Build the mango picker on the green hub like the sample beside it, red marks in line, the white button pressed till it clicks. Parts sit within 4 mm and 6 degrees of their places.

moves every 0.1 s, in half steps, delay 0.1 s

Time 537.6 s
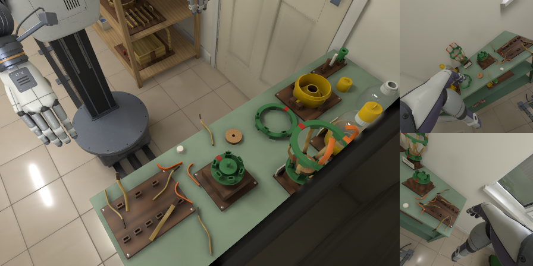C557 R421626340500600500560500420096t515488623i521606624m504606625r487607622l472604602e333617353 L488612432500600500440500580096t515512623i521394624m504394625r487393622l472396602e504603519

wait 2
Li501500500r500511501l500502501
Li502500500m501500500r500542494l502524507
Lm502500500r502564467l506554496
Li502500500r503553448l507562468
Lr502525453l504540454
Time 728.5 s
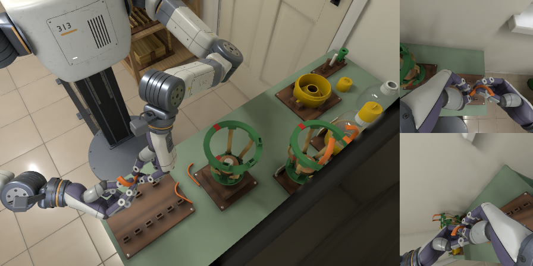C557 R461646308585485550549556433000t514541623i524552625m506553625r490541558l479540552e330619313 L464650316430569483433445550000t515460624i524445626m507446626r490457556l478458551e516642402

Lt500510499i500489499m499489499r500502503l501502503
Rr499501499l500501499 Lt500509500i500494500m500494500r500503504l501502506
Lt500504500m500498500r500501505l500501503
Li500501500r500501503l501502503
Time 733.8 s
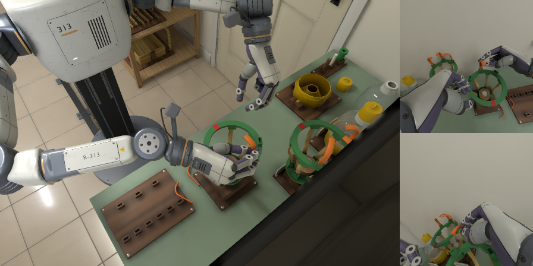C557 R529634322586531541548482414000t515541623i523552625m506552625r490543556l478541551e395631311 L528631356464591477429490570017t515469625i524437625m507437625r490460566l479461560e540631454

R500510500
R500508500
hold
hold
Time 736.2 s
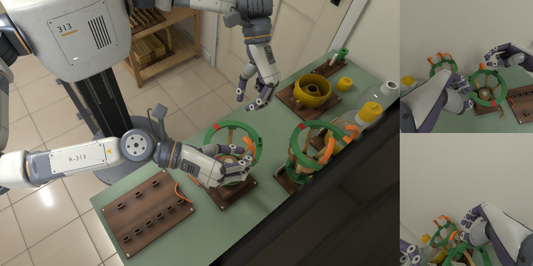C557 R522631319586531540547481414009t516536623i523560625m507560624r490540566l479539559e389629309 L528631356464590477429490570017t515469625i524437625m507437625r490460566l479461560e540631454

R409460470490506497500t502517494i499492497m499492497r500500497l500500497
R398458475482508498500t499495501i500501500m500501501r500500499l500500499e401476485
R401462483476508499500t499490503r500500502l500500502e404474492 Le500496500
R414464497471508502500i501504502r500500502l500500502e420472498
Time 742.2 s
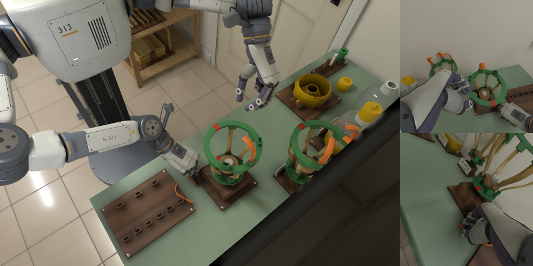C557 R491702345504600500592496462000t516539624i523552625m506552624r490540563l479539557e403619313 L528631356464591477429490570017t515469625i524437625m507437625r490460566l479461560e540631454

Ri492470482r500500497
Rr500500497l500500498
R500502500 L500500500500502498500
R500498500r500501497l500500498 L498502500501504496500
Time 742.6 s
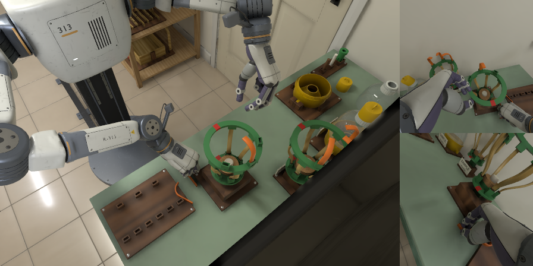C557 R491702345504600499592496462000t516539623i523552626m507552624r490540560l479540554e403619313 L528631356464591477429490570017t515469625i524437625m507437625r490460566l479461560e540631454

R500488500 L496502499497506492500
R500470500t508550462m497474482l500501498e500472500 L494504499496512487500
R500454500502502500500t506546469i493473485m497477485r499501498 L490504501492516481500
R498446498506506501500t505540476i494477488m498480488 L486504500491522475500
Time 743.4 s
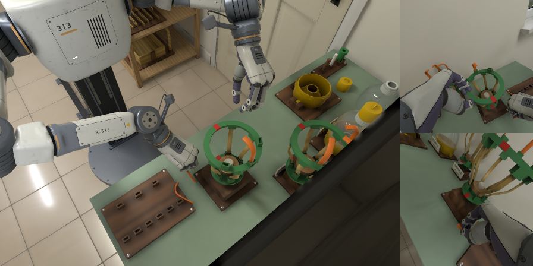C557 R490690345502600506589501454000t515539624i524552626m506553625r490542556l478542551e400611312 L525633356482595476445511583017t515469625i524437625m507437625r490460566l479461560e540632458

R490482485525528511500e488486496 L482508502492526471500
R486484482527528513500 L480508499492526471500
R484486484528526514500 L478510499492526471500
R484486486530524514500 L476512501492526471500
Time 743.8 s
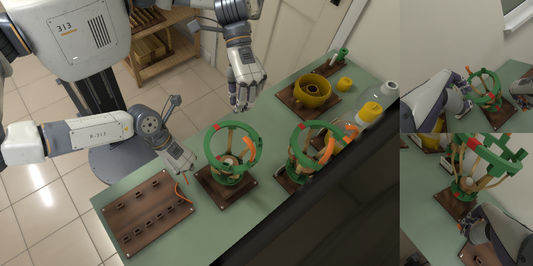C557 R488686342497597522578516440000t515539624i524552626m506553625r490543555l478542550e398608311 L522634356497596471465526590017t515469625i524437625m507437625r490460566l479461560e540633461

R482486486530524514500 L476512501494526471500
R482484486530522514500 L474514501494528471500
R479486487530520514500 L472514500494528471500
R479486487533520512500 L470514500494528471500
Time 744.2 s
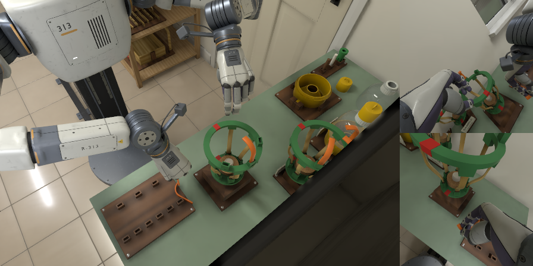C557 R483682340494589545564538433000t515539624i524552626m506553625r490543555l478542550e392610309 L517637356512593465491536593017t515469625i524437625m507437625r490460566l479461560e539635465

R479484489535518512500 L470516500494526471500
R479482489535516512500e477510493 L470516500493528473500
R477482489537514513500 L468516500493528473500e498504514
R477482489537512511500 L468518500493528473500e498500514
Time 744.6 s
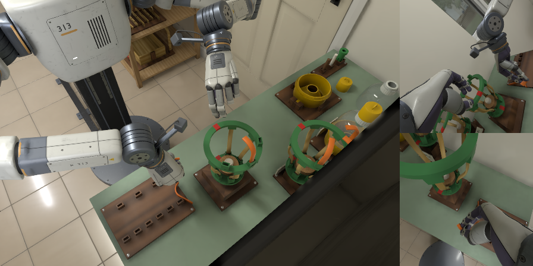C557 R479679339493575565552558438000t515539624i524552626m506553625r490543555l478542550e388613308 L511639355523588458516540590017t515469625i524437625m507437625r490460566l479461560e539636467

R477482489537512511500 L466518500491528473500
R477484487537510511500 L464520501491528473500
R475482487539510509500 L464520501491530473500
R475480487539508507500 L462522501491530475500
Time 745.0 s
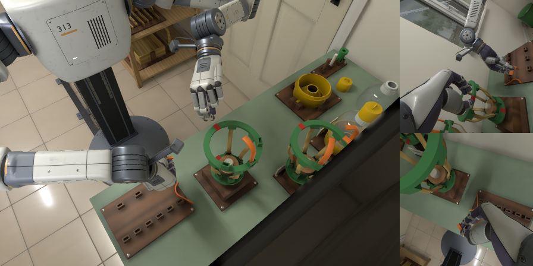C557 R475674337495556583543576451000t515539624i524552626m506553625r490543555l478542550e383618306 L505643355530580448541539583017t515469625i524437625m507437625r490460566l479461560e538637470

R475478487540508505500 L460522499491530475500
R474478485540506505500 L460524501489528474500
R474480485540504503500 L458524501489530474500
R474478485540504501500 L458524501489530476500
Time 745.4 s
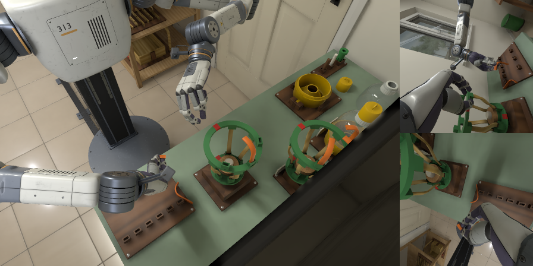C557 R470670335497535594538587469000t515539624i524552626m506553625r490543555l478542550e379622306 L498646355531572438560535572017t515469625i524437625m507437625r490460566l479461560e538638471

R474480485540502501500 L456526500489530476500
R476482485536502501500t504539477i494478489m498480487 L454528500487530478500
R479484487530500500500 L454528500487532478500
R485488490520500499500 L452528500484532480500
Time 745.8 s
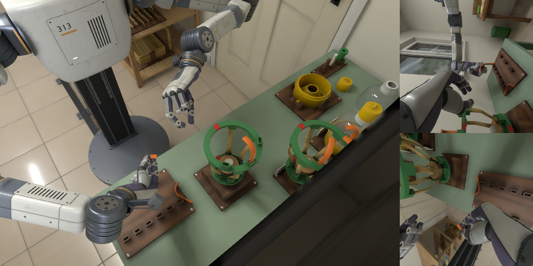C557 R465665332499508600537593493000t515539624i524552626m506553625r490543555l478542550e376628306 L489651355529561426579529554017t515469625i524437625m507437625r490460566l479461560e537640472

R491492495512500500500 L450530500484532480500
R496498498506500499500 L448530499484530480500
R498500500 L448530497482530480500
L446532499480530481500
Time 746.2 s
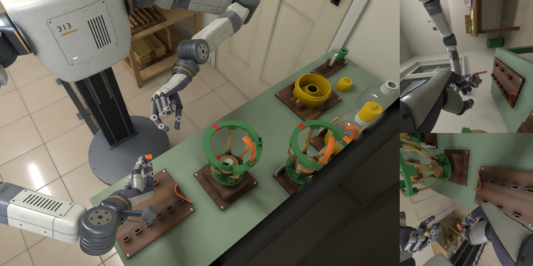C557 R463662331499498600538593502000t515539624i524552626m507553625r490543555l478542550e374631306 L479656354519549415592521534017t515469625i524437625m507437625r490460566l479461560e537642470

L448534499480530483500
L446534497480530485500
L449532491482528486500
L456530482485524488500
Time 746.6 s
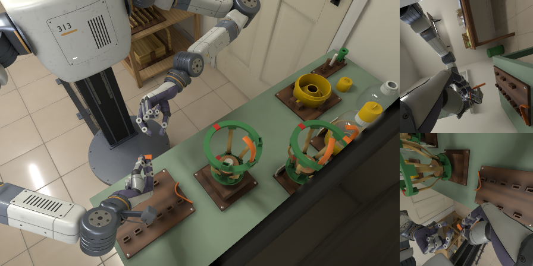C557 R463662331499498600538592502000t515539624i524552626m507553625r490543555l478542550e374631306 L466663353504533406599512509017t515469625i524437625m507437625r490460566l479461560e537643464

L465528471487518490500
L477522463493512495500
L487516460496506498500
L494510467
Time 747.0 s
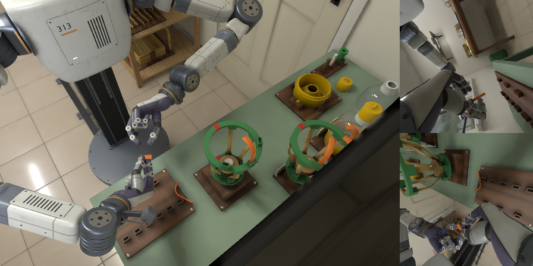C557 R463662331499498600538592502000t515539624i524552626m507553625r490543555l478542550e374631306 L460667348496526404600507498017t515469625i524437625m507437625r490460566l479461560e537643456

L497508479
L499502490
hold
hold
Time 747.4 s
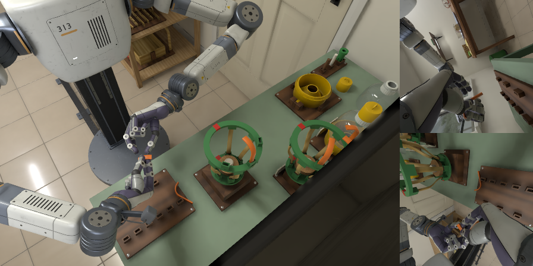C557 R463662331499498600538592502000t515539624i524552626m507553625r490543555l478542550e374631306 L459669343495526404600506497017t515469625i524437625m507437625r490460566l479461560e537643451

hold
L499500494500498502500
L498502486502496502500
L495504477503494504500
L495504473503494504500
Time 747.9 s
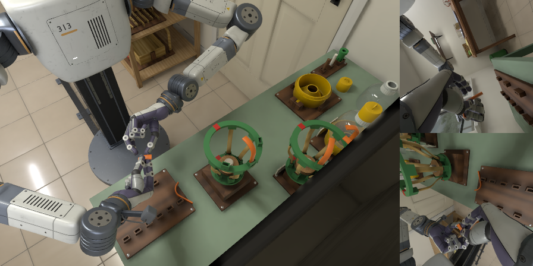C557 R463662331499498600538592502000t515539624i524552626m507553625r490543555l478542550e374631306 L459669342496526404600507498017t515469625i524437625m507437625r490460566l479461560e536645450

L495506473
L499506476
Rt504538478m498479486 L498504482
L500504486
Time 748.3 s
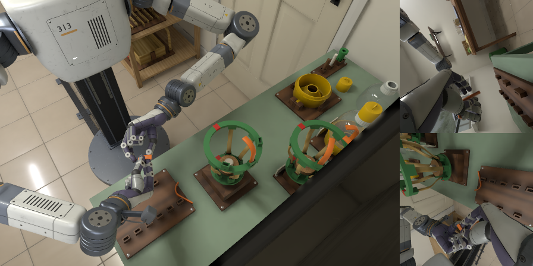C557 R463662331499498600538592502000t515539624i524552626m507553625r490543555l478542550e374631306 L458670336498528404600509500017t515469625i524437625m507437625r490460566l479461560e534649445

hold
hold
L500500500
Lt500495500i500504500m500505500
hold
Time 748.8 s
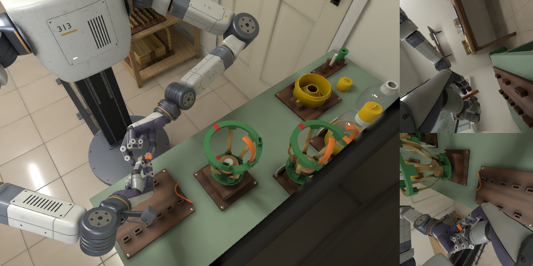C557 R463662331499498600538592502000t515539624i524552626m506553625r490543555l478542550e374631306 L458670335498527404600509500017t515469625i524437625m507437625r490460566l479461560e534649444

Lt500495500i500504500
Lt500495500i500504500m500505500
Lt500495500i500504500m500505500
Lt500495500i500504500m500505500
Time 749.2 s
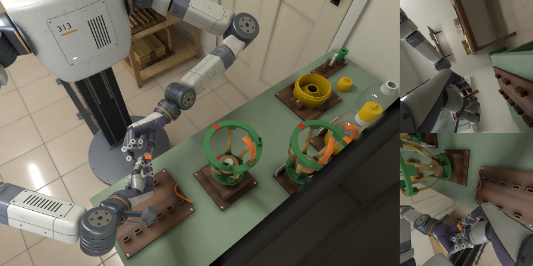C557 R463662331499498600538592502000t515539624i524552626m506553625r490543555l478542550e374631306 L458670335498528404600509500006t515464625i524442625m507442625r490460566l479461560e534649444

Li500505500
Lt500500499i500505500m500500499
Lt501486495i499505498m499506497
Lt505463481i496515492m498517490r500500498l500499498
